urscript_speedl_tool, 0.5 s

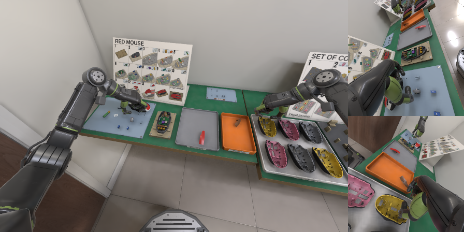R 400 458 400, 1 100 0, -96 1 28, 17, tips 17 25 106, 17 70 107, 6 43 74, -9 40 66, -21 39 60. L -179 471 443, 0 100 0, -97 0 -25, 19, tips 17 -23 106, 17 -71 107, 6 -43 74, -10 -40 66, -21 -39 59. Base. Head 0 48. Camera 522, 0 74 67, 100 0 0

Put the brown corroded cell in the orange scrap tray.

speedl(in_tool([0.000, 0.000, 0.000, 0.00, 0.00, 0.00]), a=5) # right
rq_move(210) # right
set_thumb([0.000, 0.000, 0.000]) # right
set_index([0.000, 0.000, 0.000]) # right
set_middle([0.000, 0.000, 0.000]) # right
set_ring([0.000, 0.000, 0.000]) # right
set_little([0.000, 0.000, 0.000]) # right
speedl(in_tool([0.041, 0.006, 0.005, 0.02, 0.01, 0.66]), a=5) # left
rq_move(202) # left
set_thumb([0.000, 0.000, 0.000]) # left
set_index([0.000, 0.000, 0.000]) # left
set_middle([0.000, 0.000, 0.000]) # left
set_ring([0.000, 0.000, 0.000]) # left
set_little([0.000, 0.000, 0.000]) # left
set_base([0.000, 0.000, 0.000])
set_head([0.00, 0.00])
